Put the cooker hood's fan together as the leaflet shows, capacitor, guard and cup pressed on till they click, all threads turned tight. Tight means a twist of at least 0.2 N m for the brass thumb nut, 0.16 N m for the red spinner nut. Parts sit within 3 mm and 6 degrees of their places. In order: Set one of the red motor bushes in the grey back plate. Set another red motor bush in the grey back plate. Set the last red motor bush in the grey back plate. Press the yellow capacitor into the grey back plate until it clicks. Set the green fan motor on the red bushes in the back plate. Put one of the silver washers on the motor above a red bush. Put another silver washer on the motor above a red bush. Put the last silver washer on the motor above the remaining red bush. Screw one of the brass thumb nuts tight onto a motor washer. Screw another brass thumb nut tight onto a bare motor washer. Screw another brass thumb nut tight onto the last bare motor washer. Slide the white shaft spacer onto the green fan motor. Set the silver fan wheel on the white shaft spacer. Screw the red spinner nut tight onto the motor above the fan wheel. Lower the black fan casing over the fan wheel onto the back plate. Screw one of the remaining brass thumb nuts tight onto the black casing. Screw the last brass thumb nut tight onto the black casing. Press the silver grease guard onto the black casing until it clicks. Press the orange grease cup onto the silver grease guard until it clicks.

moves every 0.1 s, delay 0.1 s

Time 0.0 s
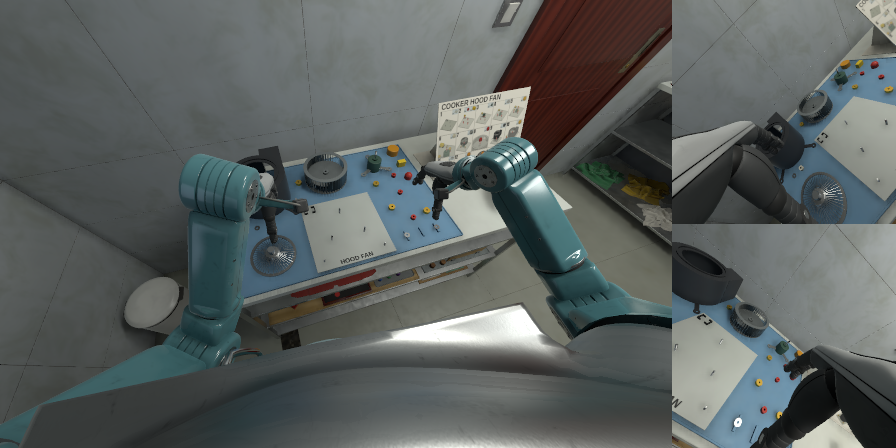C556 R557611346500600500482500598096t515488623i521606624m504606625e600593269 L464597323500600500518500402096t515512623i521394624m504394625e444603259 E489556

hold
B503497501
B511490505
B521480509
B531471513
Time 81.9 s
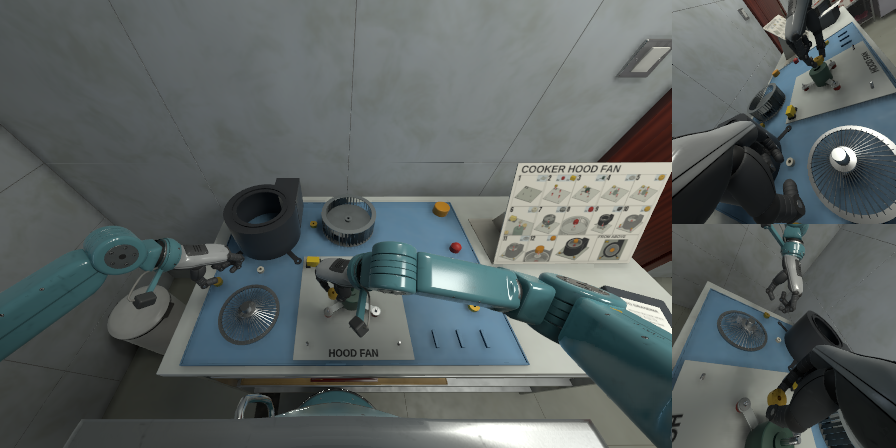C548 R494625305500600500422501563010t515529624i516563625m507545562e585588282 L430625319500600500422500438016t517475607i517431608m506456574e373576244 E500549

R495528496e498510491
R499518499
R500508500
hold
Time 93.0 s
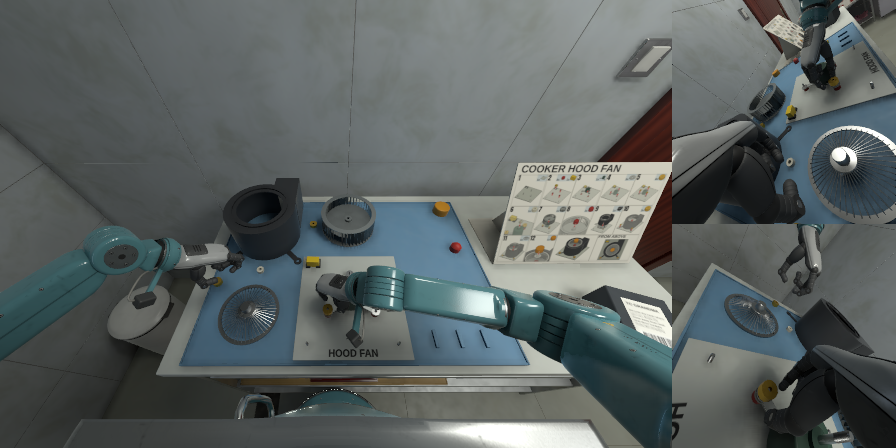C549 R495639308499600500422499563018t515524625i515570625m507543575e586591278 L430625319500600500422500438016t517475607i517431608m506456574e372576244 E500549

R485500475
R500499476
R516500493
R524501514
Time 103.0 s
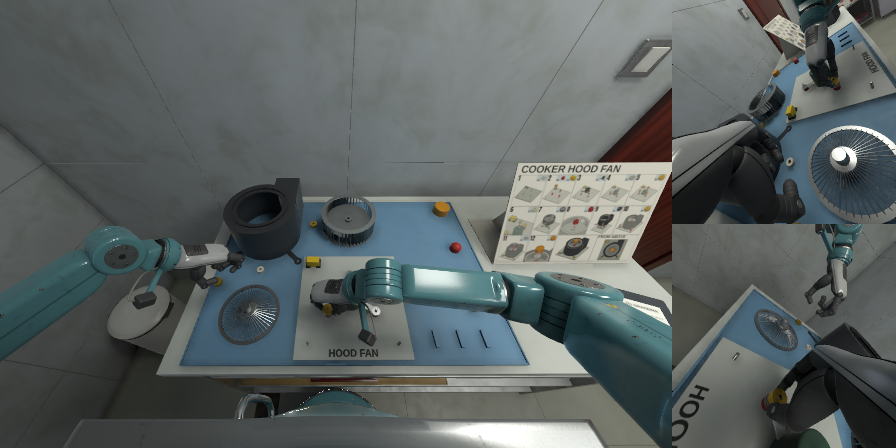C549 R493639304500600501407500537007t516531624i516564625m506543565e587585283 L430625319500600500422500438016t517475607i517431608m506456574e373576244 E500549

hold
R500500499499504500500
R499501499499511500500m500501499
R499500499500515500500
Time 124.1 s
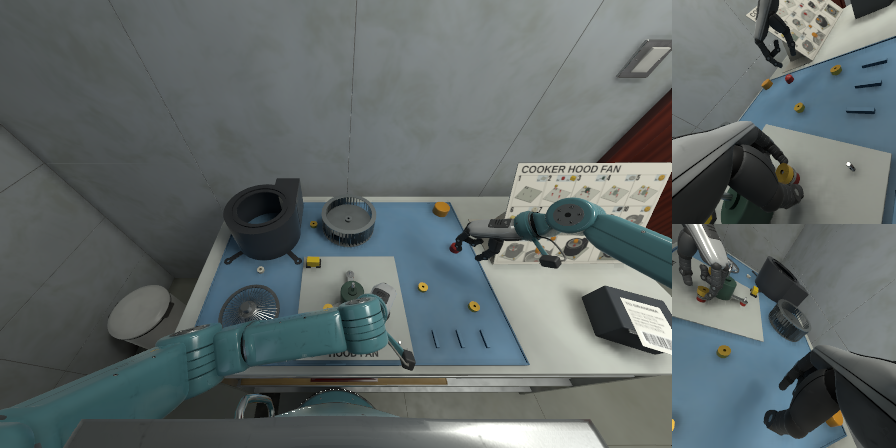C548 R588625336500600500423500563019t515523624i516571625m506543574e626560256 L527639301500600500452500412018t515475624i515429625m507456574e442603271 E500549

L492500521i500502500
L474500518
L473500504e474500502
L485500489t496496499
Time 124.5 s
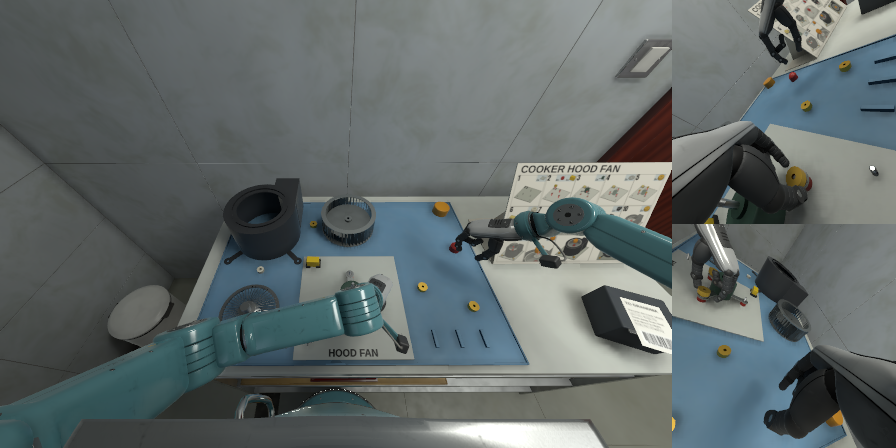C548 R588625336500600500423500563019t515523624i516571625m506543574e626560256 L520639307500600500452500412019t516478624i515431625m507456574e437602273 E500549

L508500480t499498500
L525500482t500499500
L526500496i501502500
L515501511
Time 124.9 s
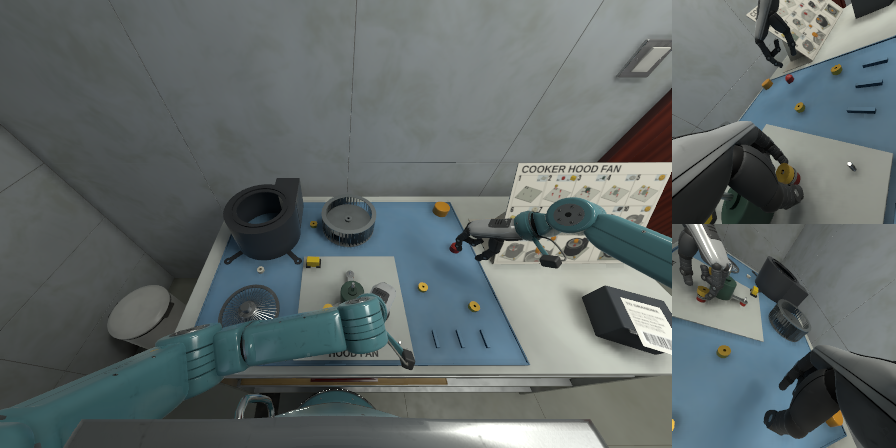C548 R588625336500600500423500563019t515523624i516571625m506543574e626560256 L526639301500600500452500412018t515476624i515430626m507456574e442603271 E500549

L493500520
L475500518
L474499504e474500502
L484500489e483502497
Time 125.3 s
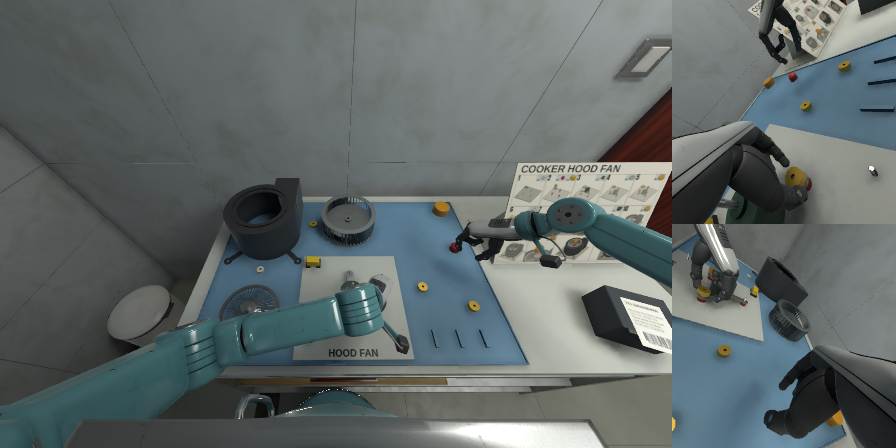C548 R588625336500600500423500563019t515523624i516571625m506543574e626560256 L520639306500600500452500412019t516477624i515431626m507456574e437602273 E500549

L507501480
L525500482
L527500496
L516500511
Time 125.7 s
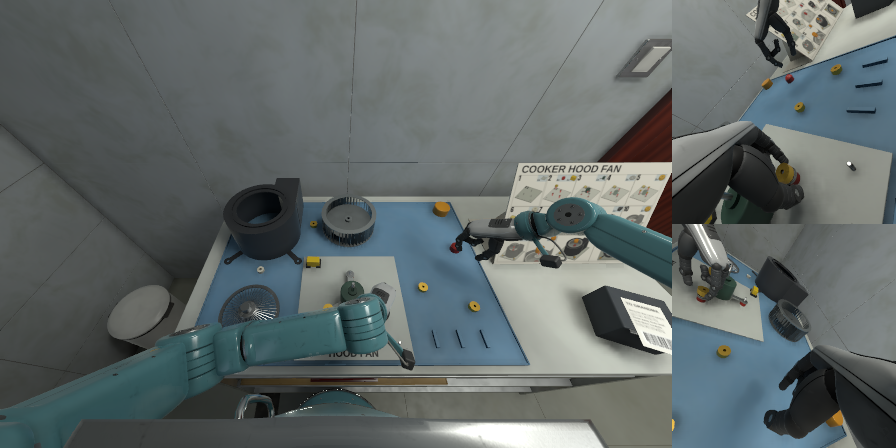C549 R588625336500600500423500563019t515523624i516571625m506543574e626560256 L526639300500600500452500412019t515476624i515429626m507456574e440603271 E500549

L493499520
L475500519500499500500
L479500511501491500500
L493500503501480500500
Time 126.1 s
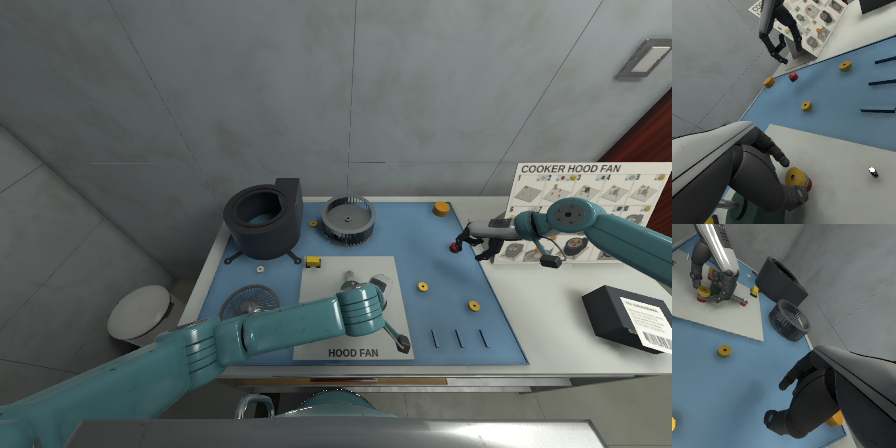C548 R588625336500600500423500563019t515523624i516571625m506543574e626560256 L522639308500600500454500411020t517479625i515430626m507456574e440602273 E500549

L504501493500467500500e529503490
L506501489500458500500e537494501
L505499491500462500500e534489508
L504499495500473501500i500504500e526490508
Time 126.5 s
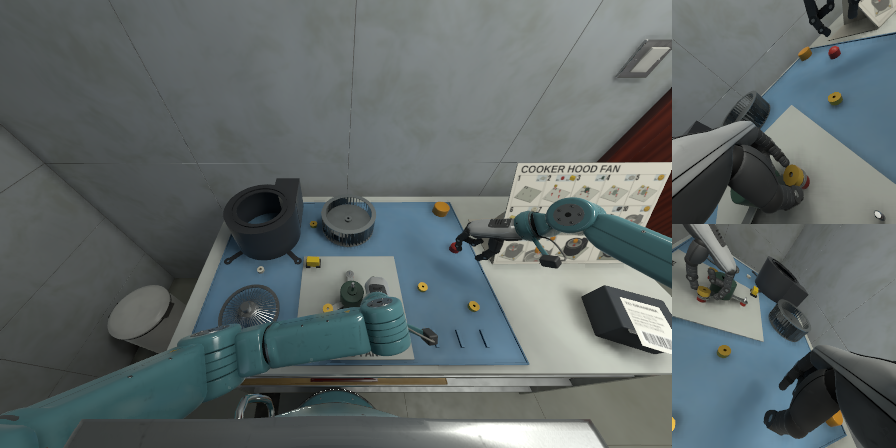C548 R588625336500600500423500563019t515523624i516571625m506543574e626560256 L523639304501600499507499400018t515476624i515430626m507456574e452602271 E500549

L502500497500486501500t501500500i500506500e514494504
Li500506500
hold
L500500500t500492499i501509498m500500499
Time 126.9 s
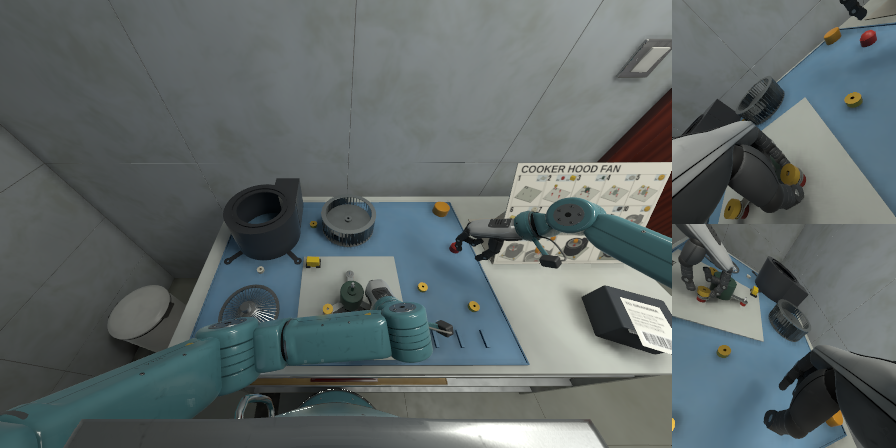C549 R588625336500600500423500563019t515523624i516571625m506543574e626560256 L523639304500600500520500402016t515476624i515434626m507456574e456600272 E500549

L500500500500500500500t501481495i502519493m500500497
Lt503472490i505528487
Lt503472489i506530486m500500497
Lt504472489i506530486m500500497
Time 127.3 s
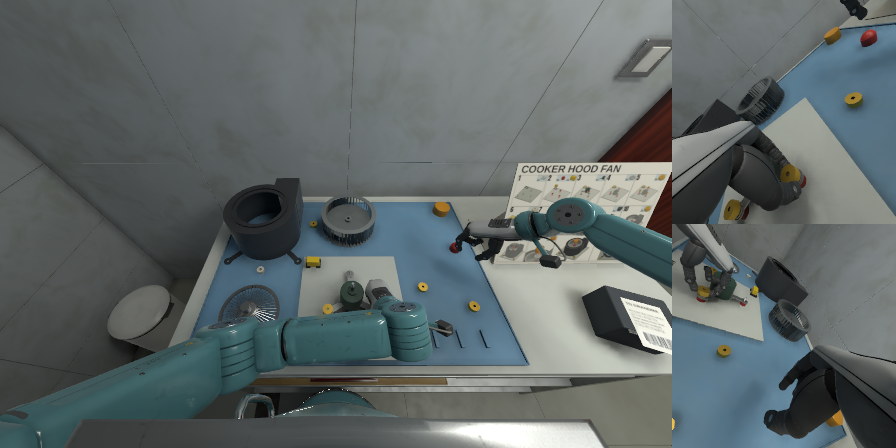C549 R588625336500600500423500563019t515523624i516571625m506543574e626560256 L523639304500600500520500402009t515470623i515437625m507456571e456600272 E500549

Lm500500497
Lm500500497
Lm500500497
hold
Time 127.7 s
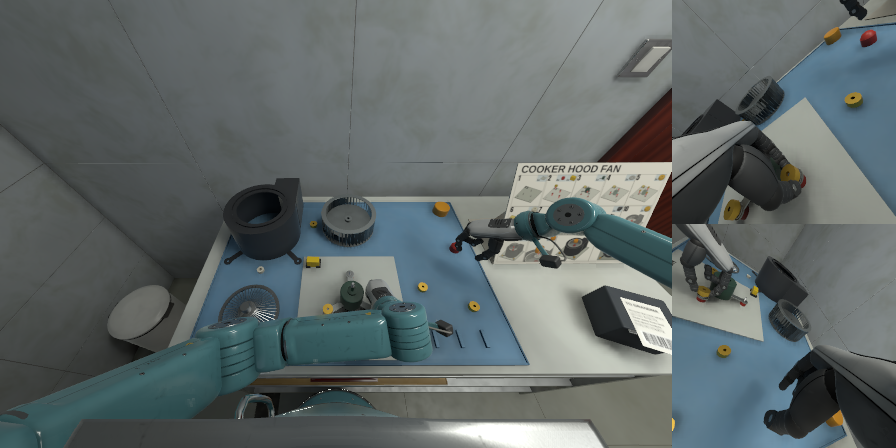C549 R588625336500600500423500563019t515523624i516571625m506543574e626560256 L523639304500600500520500402009t515470623i515437625m507456567e456600272 E500549

Lm500500497
hold
L500499499500501500500m500500497
L500499499500508500500e492496509
L500499499500515500500e484493517
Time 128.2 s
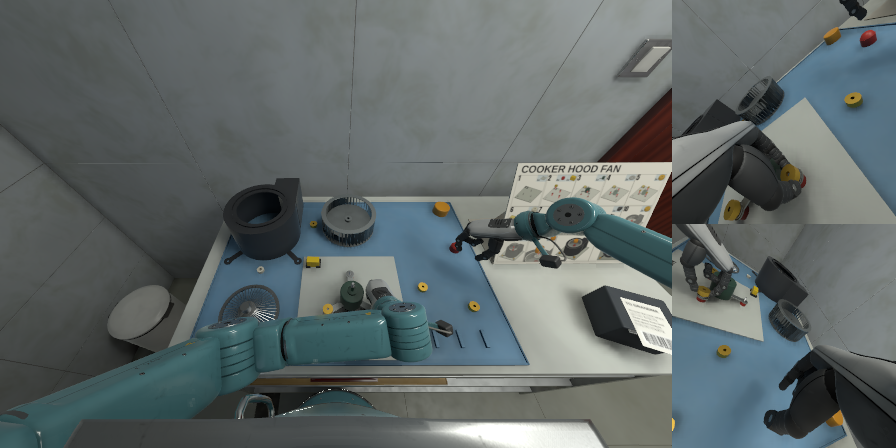C549 R588625336500600500423500563019t515523624i516571625m506543574e626560256 L523639304500600500518500402009t515470623i515437625m507456564e454599274 E500549

L500500499500521500500
L501500499500525500500
L501499499500526499500
L501499500500526499500t499473489m500499500
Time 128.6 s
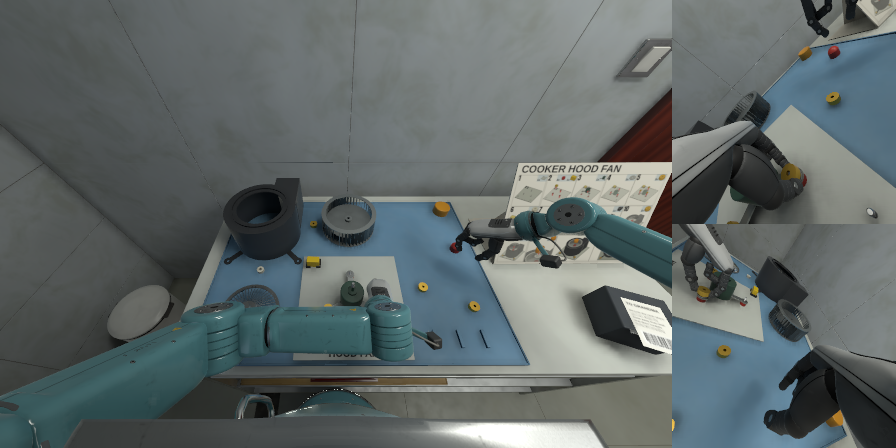C549 R588625336500600500423500563019t515523624i516571625m506543574e626560256 L523639304499600500491500400008t519470623i515437625m507456563e448597278 E500549

L501499500499527500500
L501499499499527500500
L501499499500526499500
L501500499500525499500
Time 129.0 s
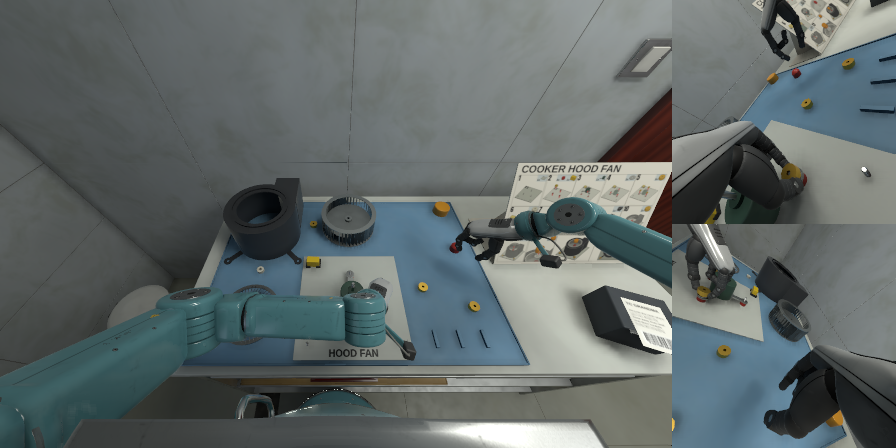C549 R588625336500600500423500563019t515523624i516571625m506543574e626560256 L523639304500600500449500414008t519470623i515437625m507455563e436593284 E500549

L501499499500519500500t497473489i506531486
L501499499500513500500
L501500499499510500500
L500499499499509500500
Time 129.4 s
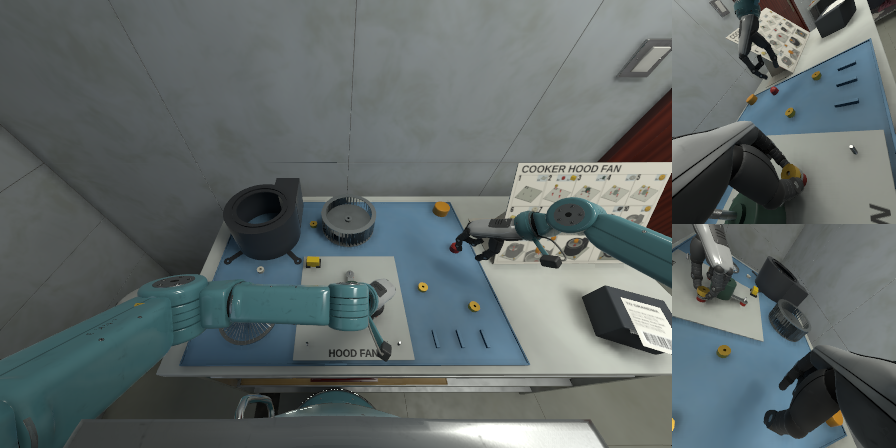C549 R588625336500600500423500563019t515523624i516571625m506543574e626560256 L523639304500600500429500430008t520470623i515437625m507455563e432590287 E500549

L500499499500508500500t495473489
L500500499500508500500
L500500500500509500500e496491507
L500499500499509500500
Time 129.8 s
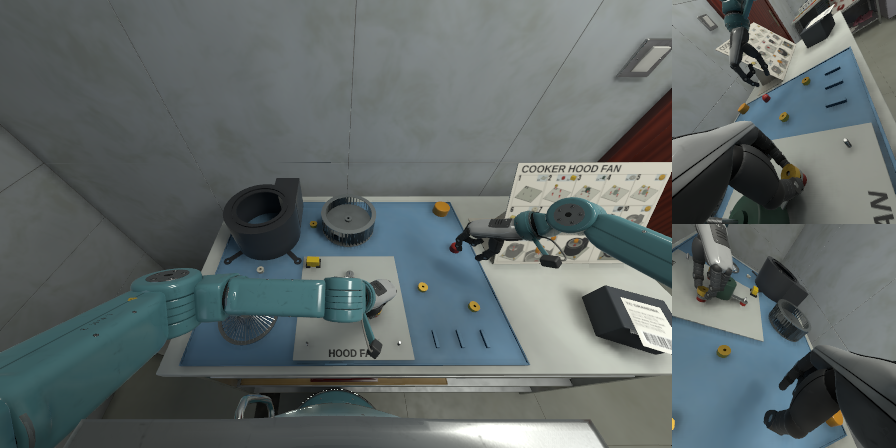C549 R588625336500600500423500563019t515523624i516571625m506543574e626560256 L523639304500600500422500438008t519469623i515437625m507455563e431589289 E500549

L500500500499509500500
L500500500500509500500
L500499499500509500500
L500499500500509500500t494473489i506531485
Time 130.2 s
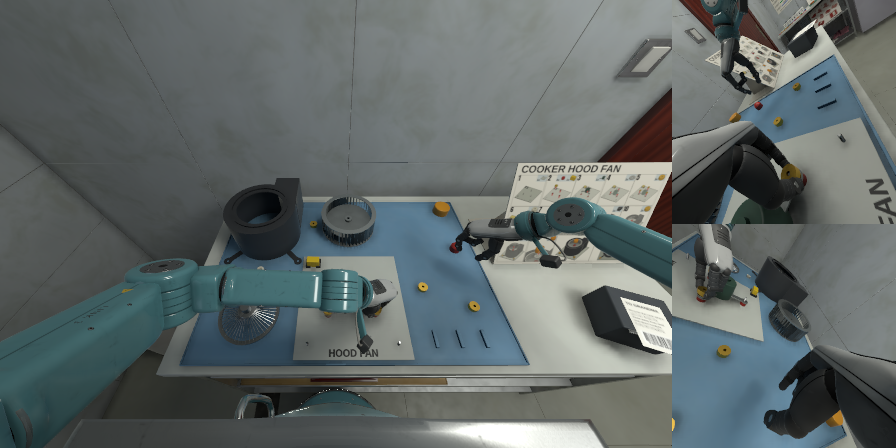C549 R588625336500600500423500563019t515523624i516571625m506543574e626560256 L523639304500600500414500448008t519470623i515438625m507455563e429585291 E500549

L500500500500510500500
L500500499500510500500
L500500499499509500500
L500500500499509501500t493473489
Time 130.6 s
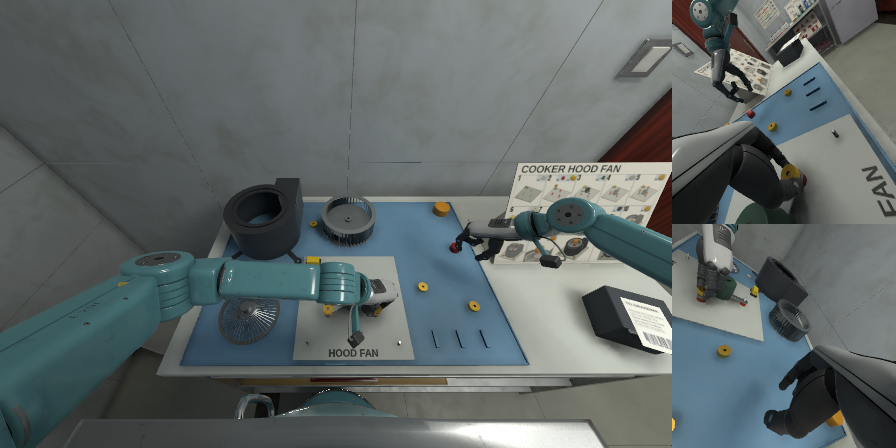C549 R588625336500600500423500563019t515523624i516571625m506543574e626560256 L523639304500600500408500460008t519470623i515437625m507455563e428583293 E500549

L500500499500509501500
L500500500500510500500
L500500500500510500500
L500500500500497500500t492473489i506532485
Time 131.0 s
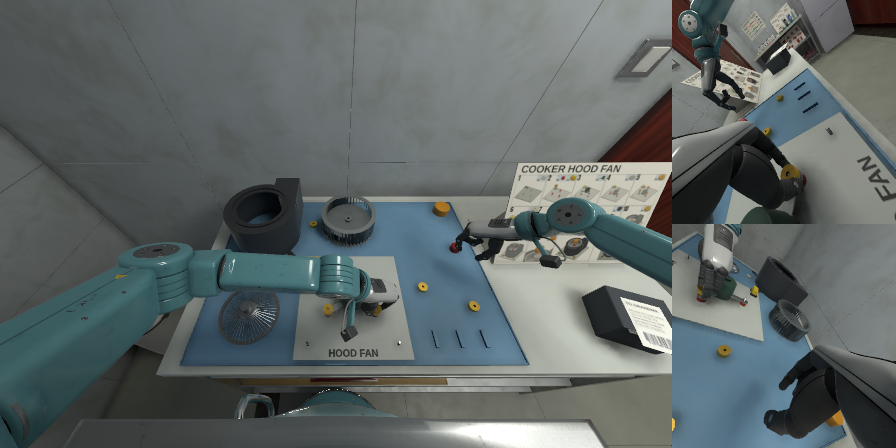C549 R588625336500600500423500563019t515523624i516571625m506543574e626560256 L523639304500600500404500472009t519470623i515438625m507455563e428580295 E500549

hold
L500500500500497500500
hold
hold
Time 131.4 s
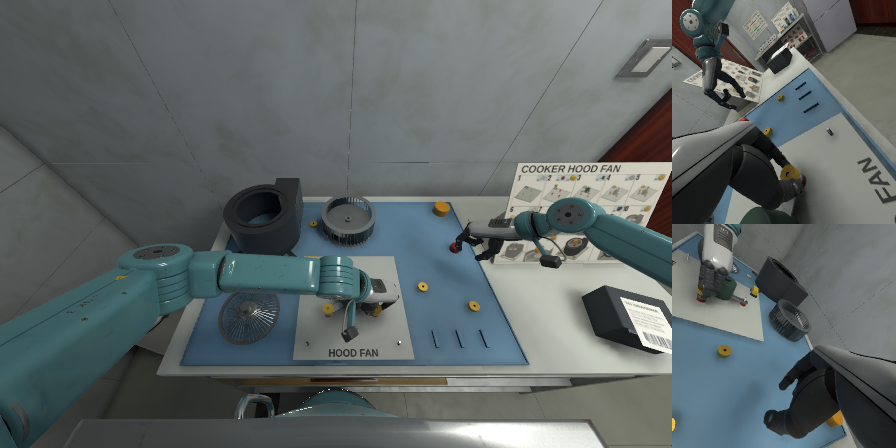C548 R588625336500600500423500563019t515523624i516571625m506543574e626560256 L524639304500600500405500469009t518470624i515438625m507455563e428581295 E500549

L499500500500506500500
L500500500500511500500
L500500500500513500500
L500500500500512500500t492472488
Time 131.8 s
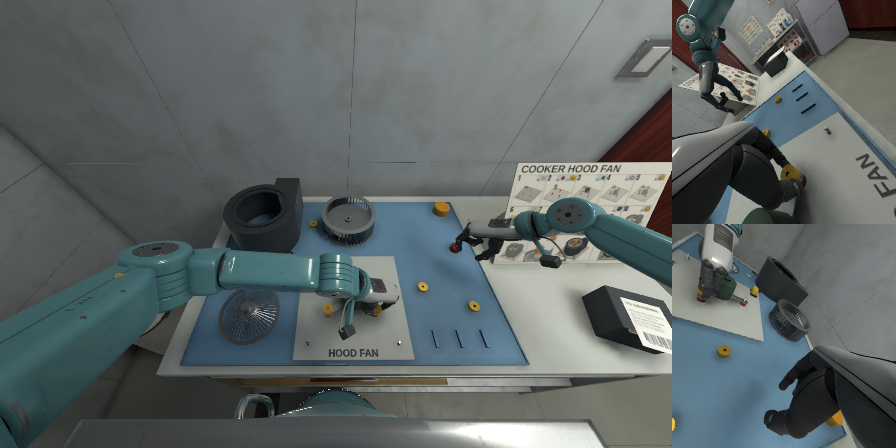C549 R588625336500600500423500563019t515523624i516571625m506543574e626560256 L524639304500600500403500478009t518470624i515438625m507455563e429578296 E500549

L500500500500508500500
hold
hold
L500499500t496479493i505525490
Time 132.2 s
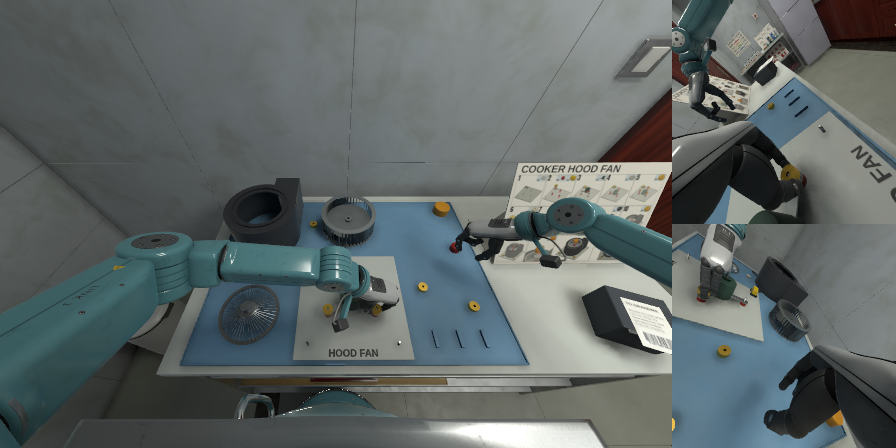C549 R588625336500600500423500563019t515523624i516571625m506543574e626560256 L524639304500600500401500486009t518470624i515438625m507455563e429576297 E500549

Lt497493498i501509498
L500499500t500501500i500499500
L500498500t499501500i500499500
Lt499502500i500499500
L500498500t499502500i500499500
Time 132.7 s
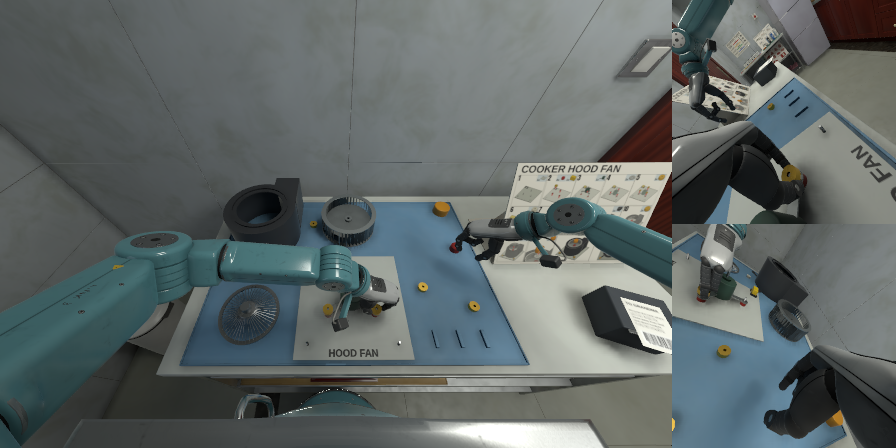C549 R588625336500600500423500563019t515523624i516571625m506543574e626560256 L524639304500600500401500487013t518473624i515435626m507455563e429576297 E500549

L500498500t499505500i500494500m500500502
L500497500t498505500i500494499m500499504
L500495500t498503500m499502507
L500493500t498501500i500498500m499502508
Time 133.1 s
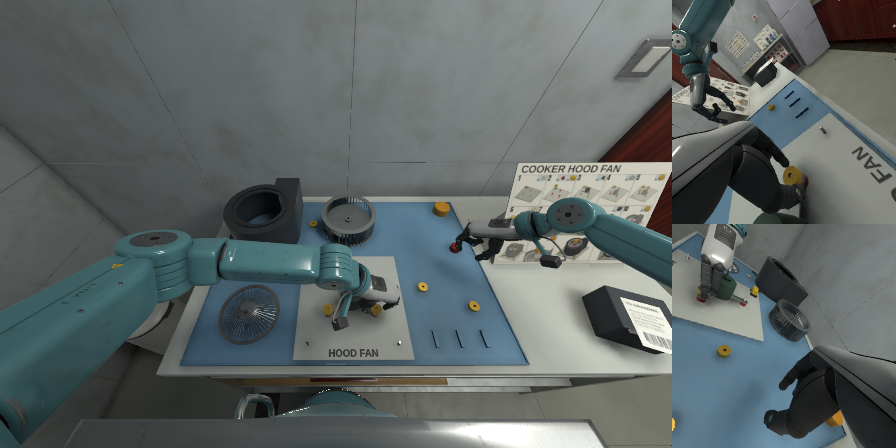C549 R588625336500600500423500563019t515523624i516571625m506543574e626560256 L524637304500600500401500487020t517478624i515430625m507455567e429575298 E500549

L500489500
L499483501
L496472506500496501500m500499502
L492462514500491501500
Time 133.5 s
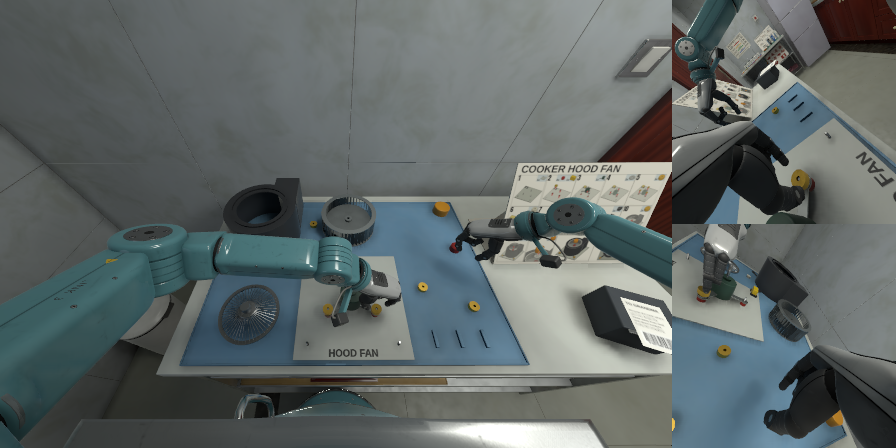C549 R588625336500600500423500563019t515523624i516571625m506543574e626560256 L523631304500600500401500486020t516478624i515428626m506457573e428573299 E500549

L484462528500482500500e485480506
L477469540500475500500m500500501
L472479547500470500500
L470488551500468500500
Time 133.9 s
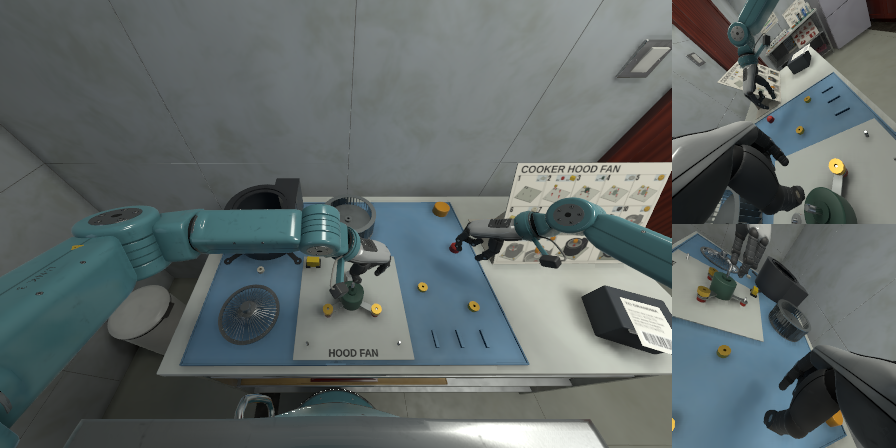C548 R588625336500600500423500563019t515523624i516571625m506543574e626560256 L516617318500600500409500458021t516478624i515428626m506456574e422566301 E500549

L469496553500467500500
L469501552500466500500
L470505552500466500500e500501500
L470508552501467500500e505501502
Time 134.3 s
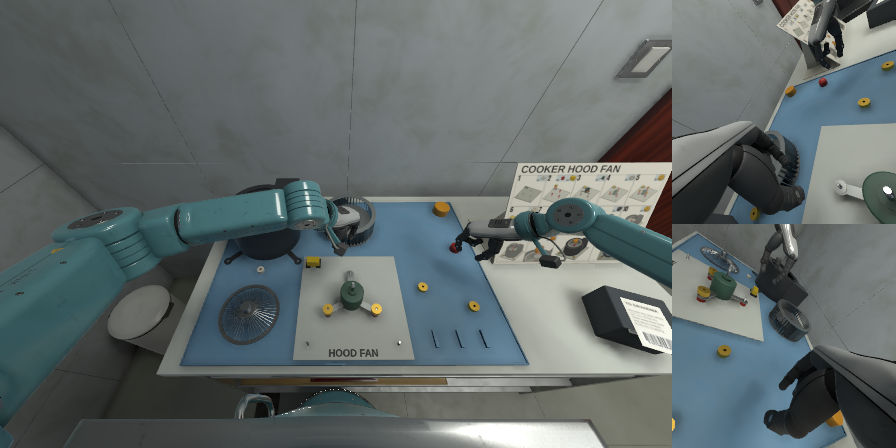C548 R588625336500600500423500563019t515523624i516571625m506543574e626560256 L501616343500600499446499416020t516478624i515428626m506457574e418566300 E500549

L470511552501467501500e511503502
L470514551501467501500e517504502
L471517550501468500500e522504503
L473520548501470500500
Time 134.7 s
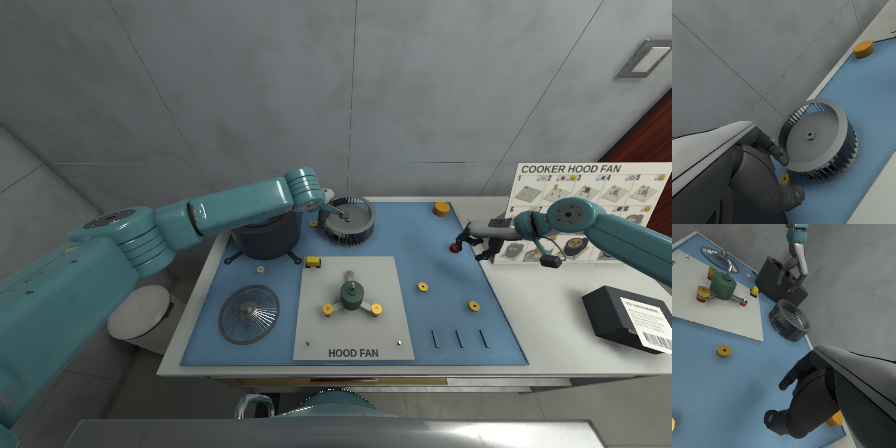C548 R588625336500600500423500563019t515523624i516571625m506543574e626560256 L488621366500600499492499400020t516478624i515428626m506457574e424567301 E500549

L477522541501474501500
L482521532501480501500
L489517519501488500500
L495513509501494500500
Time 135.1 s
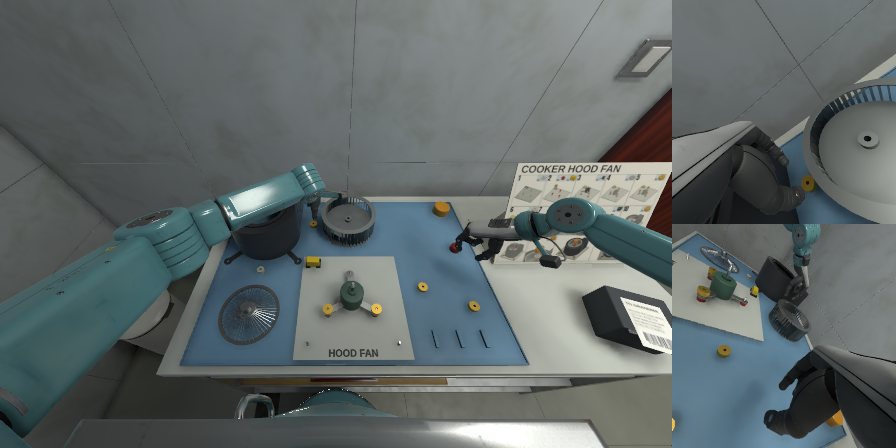C549 R588625336500600500423500563019t515523624i516571625m506543574e626560256 L479629380500600500523500403020t516478624i515428626m506457574e436568302 E500549

L499508503
L501503501
hold
hold
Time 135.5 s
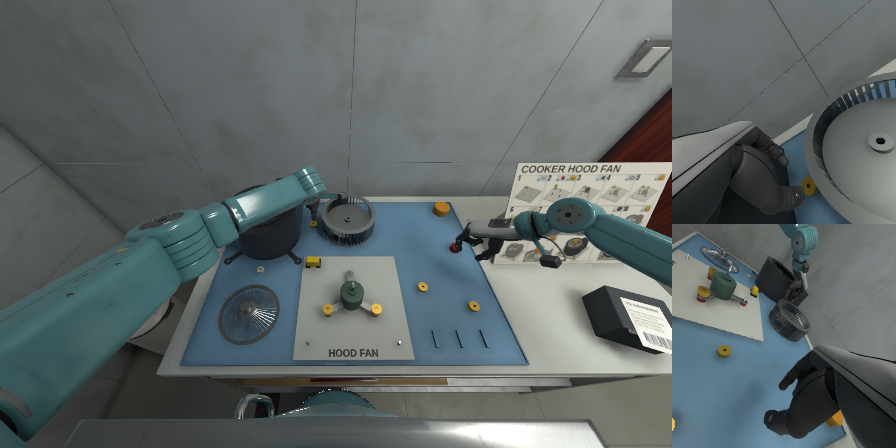C549 R588625336500600500423500563019t515523624i516571625m506543574e626560256 L479631381500600500525500403020t516478624i515428626m506457574e438569302 E500549

hold
R500499500 L500499500
Re502503499 Le496502503
R500499500e503506499 L500499500e493506505
Re504508499 Le491510506
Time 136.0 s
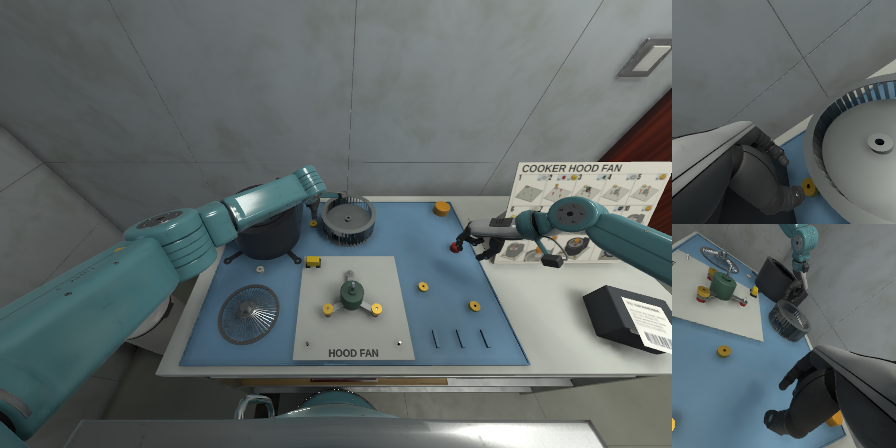C548 R588624335500600500423500564019t515523624i516571625m506543574e626559256 L479630380500600500524500403020t516478624i515428626m506457574e437568302 E500549

Re505508499 Le490512507
Re505509499 Le490513508
Re505510499 Le491513508
Re504510500 Le492513507
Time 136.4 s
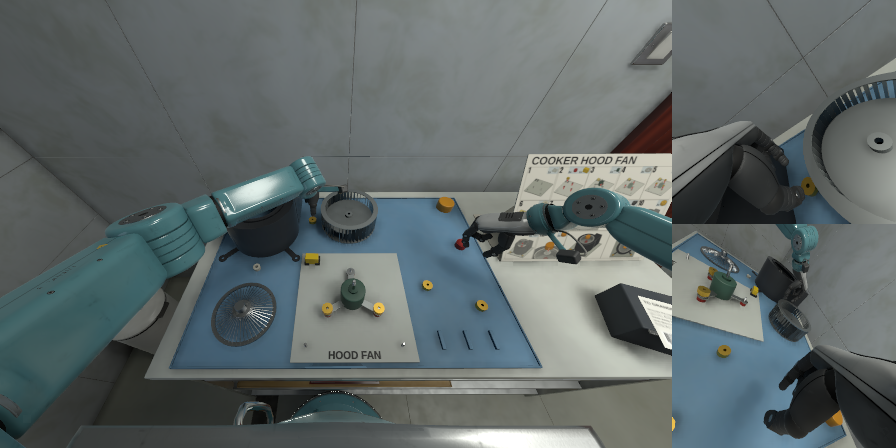C549 R588615332500600500423500563019t515523624i516571625m506543574e628555252 L479621377500600500524500403020t516478624i515428626m506457574e432565302 E500549

Re504509500 Le494512507
R500500500e503509500 L500500500e495510506
R500501500e502507500 L500501500e497508505
Re501505500 Le498506503
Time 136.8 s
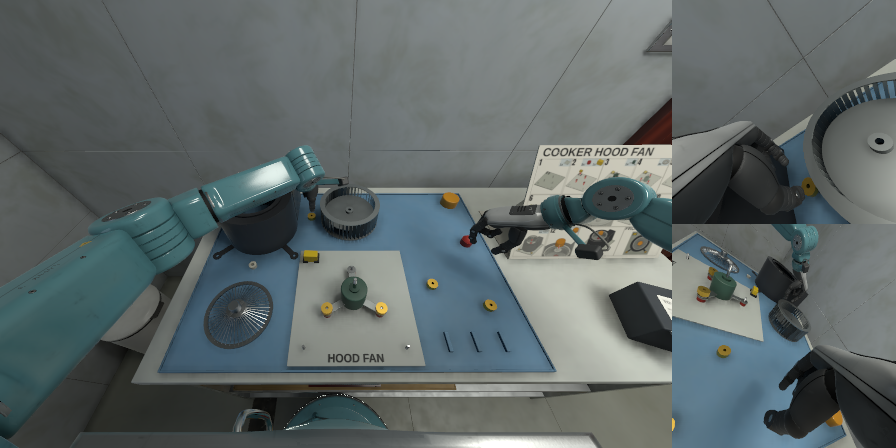C549 R588608330500600500423500563019t515523624i516571625m506543574e630552249 L479614375500600500524500403020t516478624i515428626m506457574e429563302 E500549

hold
hold
hold
hold
L500504499499499500500
